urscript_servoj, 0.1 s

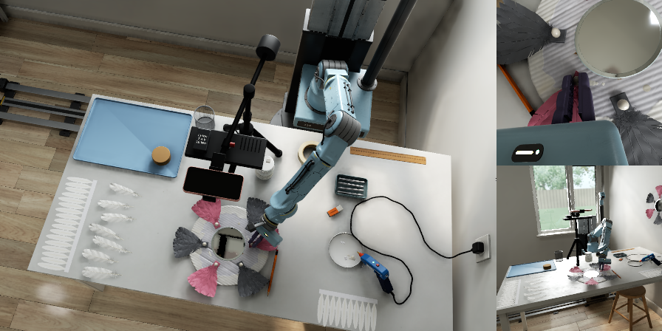R joints -8 56 -32 85 -19 -2 -126, 762 -196 33, 63 -44 -64, -57 -82 0, 8. Torso joints 383. Base. Camera 1151 -206 1617, -40 -3 -92, -18 98 4
servoj([-0.1345, 0.9767, -0.5556, 1.4897, -0.3265, -0.0339, -2.1964])
rq_move(226)
set_torso([0.383])
set_base([0.000, 0.000, 0.0000])

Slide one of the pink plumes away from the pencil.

servoj([-0.1443, 0.9958, -0.5717, 1.4930, -0.3129, -0.0477, -2.1798])
rq_move(233)
